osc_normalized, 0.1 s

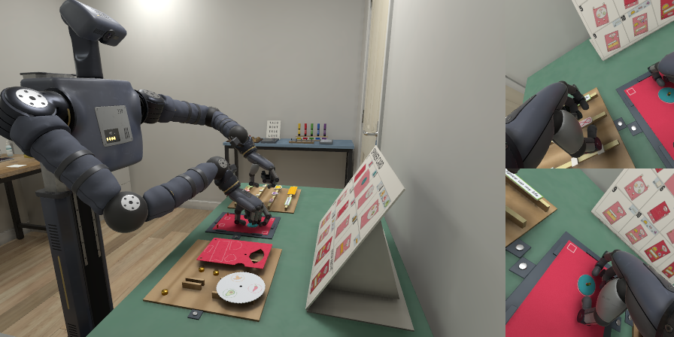R 516 104 -3, 0 0 -100, 100 7 0, 25, tips 16 20 107, 17 75 107, 7 45 62, -10 43 56, -22 42 51. L 506 269 72, 1 -17 -99, -100 -7 0, 17, tips 17 -25 106, 17 -69 108, 6 -43 74, -10 -40 66, -21 -39 60. Camera 798 -727 412, -31 92 -24, 95 31 -2

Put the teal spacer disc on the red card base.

[0.003, -0.010, 0.057, 0.000, 0.000, 0.000, 0.58, 0.004, 0.014, -0.003, -0.001, -0.014, 0.000, 0.000, -0.007, 0.037, 0.000, -0.010, 0.035, 0.002, -0.010, 0.028, 0.013, -0.055, -0.004, -0.007, -0.002, 0.000, 0.65, 0.000, 0.000, 0.000, 0.000, 0.000, 0.000, 0.000, 0.000, 0.000, 0.000, 0.000, 0.000, 0.000, 0.000, 0.000]
